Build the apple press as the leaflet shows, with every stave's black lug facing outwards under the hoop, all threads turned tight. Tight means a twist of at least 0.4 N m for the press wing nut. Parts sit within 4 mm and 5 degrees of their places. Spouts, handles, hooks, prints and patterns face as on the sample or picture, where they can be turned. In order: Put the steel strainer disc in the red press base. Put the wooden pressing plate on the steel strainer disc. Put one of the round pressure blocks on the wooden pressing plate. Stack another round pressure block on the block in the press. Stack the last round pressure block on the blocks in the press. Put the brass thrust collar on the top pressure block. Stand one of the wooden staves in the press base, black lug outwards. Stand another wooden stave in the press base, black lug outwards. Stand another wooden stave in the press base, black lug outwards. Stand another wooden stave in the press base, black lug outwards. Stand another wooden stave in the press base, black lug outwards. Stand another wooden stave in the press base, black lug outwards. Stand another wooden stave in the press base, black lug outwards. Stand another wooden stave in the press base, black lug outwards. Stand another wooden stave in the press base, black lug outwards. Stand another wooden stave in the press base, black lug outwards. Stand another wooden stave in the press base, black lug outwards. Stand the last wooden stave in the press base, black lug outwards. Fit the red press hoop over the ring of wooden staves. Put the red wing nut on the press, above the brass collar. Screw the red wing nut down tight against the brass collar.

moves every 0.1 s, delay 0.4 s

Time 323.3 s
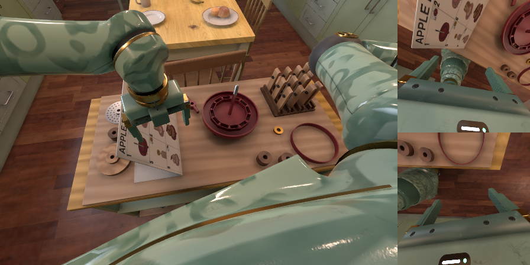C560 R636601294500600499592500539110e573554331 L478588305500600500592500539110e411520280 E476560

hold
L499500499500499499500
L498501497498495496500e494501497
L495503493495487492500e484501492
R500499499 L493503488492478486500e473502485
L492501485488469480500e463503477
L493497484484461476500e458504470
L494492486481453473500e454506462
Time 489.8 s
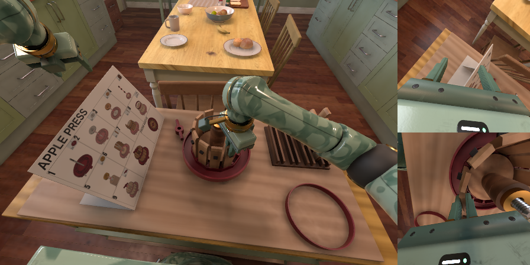C552 R525607319501600500463500593010e586570287 L408566363482582554595500531072e373534278 E507552

hold
hold
hold
R500496499
R500490499
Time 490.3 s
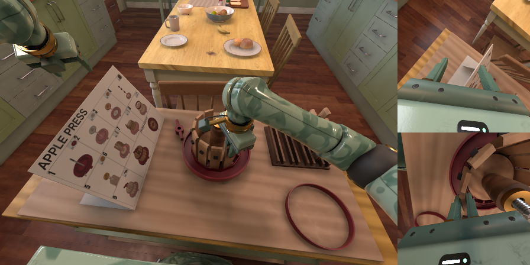C552 R525607319501600501463500593029e586570286 L409566363482582554595500531072e373534278 E507552

R501482500
R502473501500501500500
R506471503500504500500
R512475506500509500500
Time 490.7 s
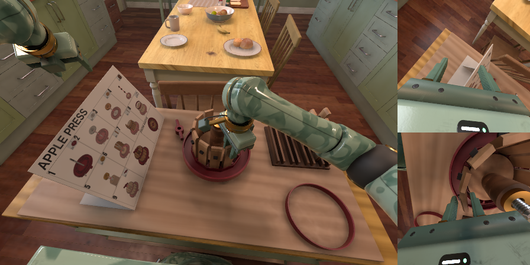C552 R524607319501600501463500593029e586570287 L409566363482582554595500531072e373534278 E507552

R518483508499514500500e513485500
R522488510499518500500e514490497
R523491512500519500500e515490496
R523493512500519500500e515490495
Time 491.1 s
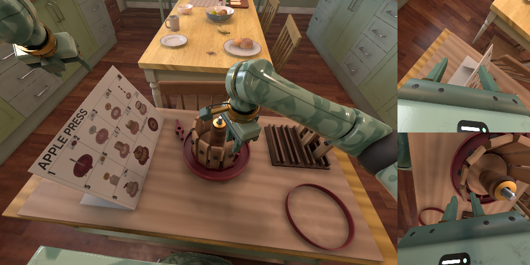C552 R526596320501600501467500594029e590559290 L409566363482582554595500531072e373534278 E507552

R524494512500519500500e515491495
R525495512500519500500e514493494
R527496513500519500510
R528496514500518500500
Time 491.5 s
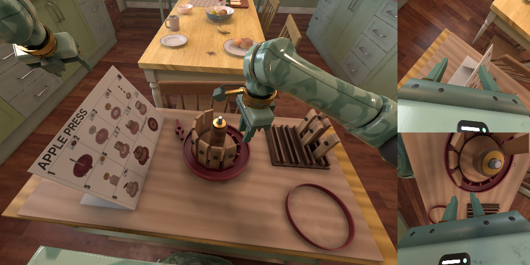C552 R534591324501600500489500599029e594555289 L408566363482582554595500531072e373534278 E507552

R529497514500519500500
R529497515500519500500
R530498515500519500500
R531498515500519500500
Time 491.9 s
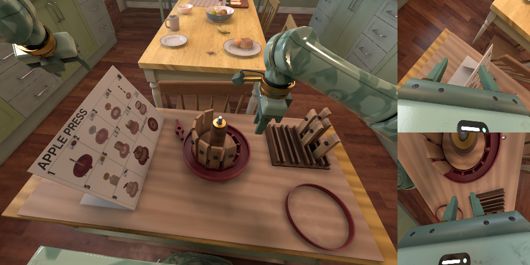C552 R547589330500600500520500598039e602551286 L408566363482582554595500531072e373534278 E507552

R531499515501518500500
R532500516501518499500
R532501516500519499500e504501496
R531501515500519500500
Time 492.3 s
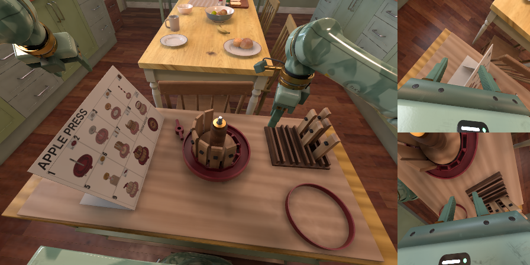C552 R559588336500600499547501588039e606549283 L408566363482582554595500531072e373534278 E507552

R531502515500519500500
R530502515501519500500
R529503514501519500500
R528504514500518499500
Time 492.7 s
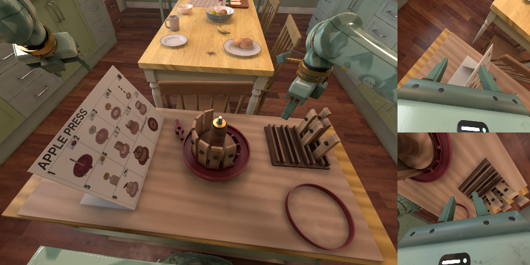C552 R573589343500600499570500572039e608548282 L409566363482582554595500531072e373534278 E507552

R528504514500519499500
R526505513500519500500
R525505512501519500500
R522506511501518499500
